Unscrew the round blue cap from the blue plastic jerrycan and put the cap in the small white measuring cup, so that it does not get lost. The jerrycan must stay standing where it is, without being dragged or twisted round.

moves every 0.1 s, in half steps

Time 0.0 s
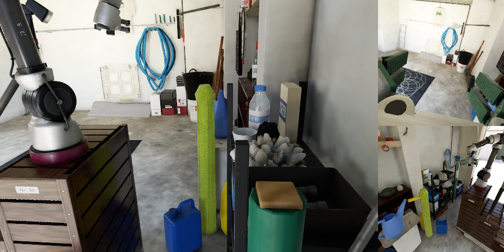C519 R413488570483506598598513516112

R498498501
R502508501498502501500
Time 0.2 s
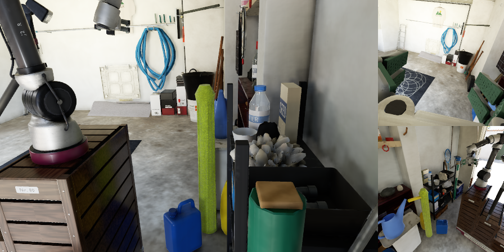C519 R414488570483506598598513516112

R508524502493502502500
R520550503487504503500
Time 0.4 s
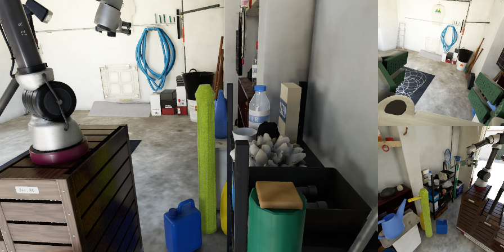C519 R415492570484509598598515514112

R534580505480508505500
R542602505476508506500
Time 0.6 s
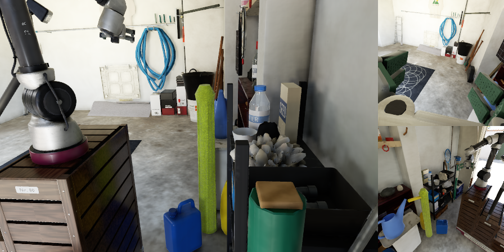C519 R419502571487517598598518510112

R547612504471508507500
R547616504471508507500
